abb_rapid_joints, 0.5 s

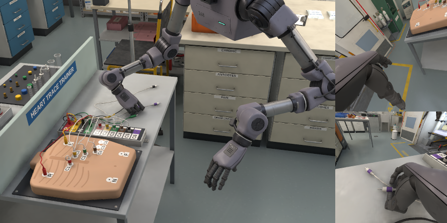R joints 2 16 77 45 -109 -87, 252 -327 1, -47 -14 -87, -11 99 -10, 12, tips 15 27 108, 23 65 110, 5 44 74, -11 40 66, -27 38 59. L joints -34 37 124 15 -50 26, 329 383 140, 0 0 -100, -100 0 0, 96, tips 15 12 123, 26 -105 124, 5 -106 125, -16 -106 122, -40 -102 103. Torso joints 616. Base. Camera 1007 1070 1044, -46 -69 -56, -83 56 -1
T_ROB_R: MoveAbsJ [1.6,16.4,77.3,45.1,-108.8,-86.8], vmax, fine, tool0;
T_ROB_R: g_MoveTo 12.0;
T_ROB_R: Set_thumb [15.1,27.4,108.1];
T_ROB_R: Set_index [22.5,65.2,109.8];
T_ROB_R: Set_middle [5.0,43.6,74.2];
T_ROB_R: Set_ring [-11.3,39.5,66.2];
T_ROB_R: Set_little [-27.1,37.8,59.5];
T_ROB_L: MoveAbsJ [-34.4,37.3,124.1,14.6,-50.0,26.3], vmax, fine, tool0;
T_ROB_L: g_MoveTo 96.0;
T_ROB_L: Set_thumb [15.0,12.0,123.1];
T_ROB_L: Set_index [25.9,-105.4,124.4];
T_ROB_L: Set_middle [5.0,-106.2,125.3];
T_ROB_L: Set_ring [-16.1,-106.3,121.7];
T_ROB_L: Set_little [-39.7,-102.0,103.2];
Set_torso [616.0];
Set_base [0.0,0.0,0.0];

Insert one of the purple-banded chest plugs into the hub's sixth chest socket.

T_ROB_R: MoveAbsJ [1.7,16.2,77.1,44.9,-108.6,-87.0], vmax, fine, tool0;
T_ROB_R: g_MoveTo 4.6;
T_ROB_R: Set_thumb [15.2,31.9,108.1];
T_ROB_R: Set_index [21.5,60.7,109.8];
T_ROB_R: Set_middle [5.0,43.5,74.9];
T_ROB_R: Set_ring [-11.2,39.5,66.1];
T_ROB_R: Set_little [-27.5,38.4,58.9];
Set_base [0.1,0.0,0.0];
